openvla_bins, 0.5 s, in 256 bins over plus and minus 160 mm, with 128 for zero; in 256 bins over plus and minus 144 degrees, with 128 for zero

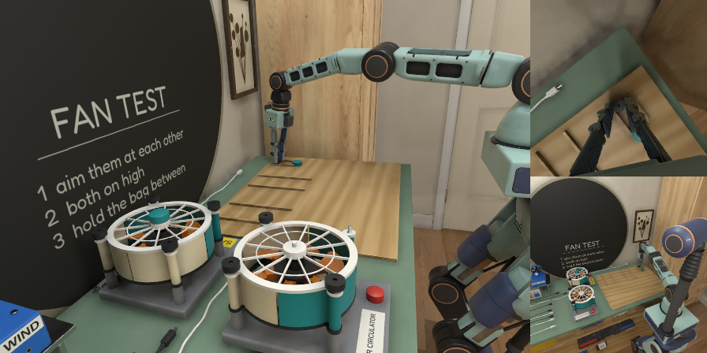R 48 -78 1316, -4 90 44, 67 -31 67, 26. Base. Camera 442, -6 -93 -36

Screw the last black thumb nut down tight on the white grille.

129 109 96 128 120 124 0 128 128 128
